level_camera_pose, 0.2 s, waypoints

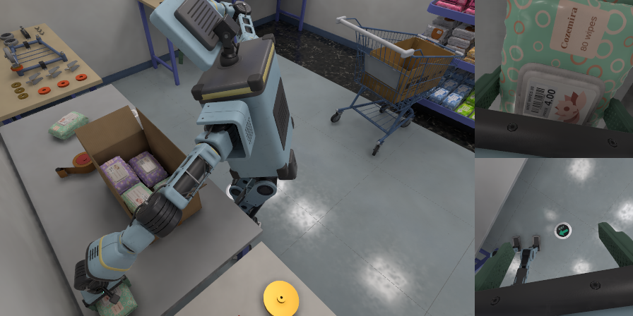R -280 703 1370, -20 98 4, 4 -3 100, 110. L -448 1070 340, 3 100 3, -75 4 -66, 110. Base. Camera 1098, -1 73 68, 100 1 0
R430676593480598504504497600110 L388768335503600503425504434110 B500500500

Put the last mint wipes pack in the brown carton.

R430676592 L388769335499600501425500434105
